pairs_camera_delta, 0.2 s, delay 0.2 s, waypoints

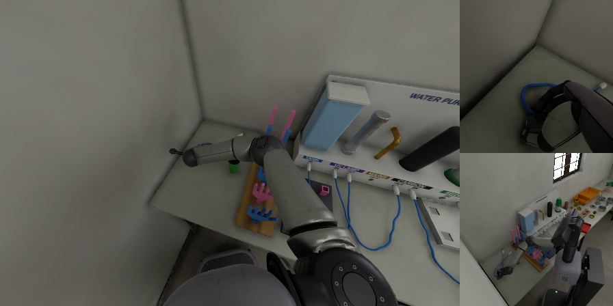R -173 14 773, -36 42 84, 42 -72 54, 6, tips 15 26 90, 15 53 91, 5 37 62, -8 34 56. Base. Head -11 53. Camera 623, 0 -60 -80

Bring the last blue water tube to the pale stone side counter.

position x=+0 y=+1 z=+1 rotation rx=-0.5 ry=-0.2 rz=-0.5 grip=-6 thumb thumb_x=+0 thumb_y=+1 thumb_z=+0 index index_x=+1 index_y=-7 index_z=+0 middle middle_x=+0 middle_y=+1 middle_z=+0 ring ring_x=+0 ring_y=+0 ring_z=+0 | base forward=+0 left=+0 turn_left=+0.0 | head pan=-0.2 tilt=+0.0
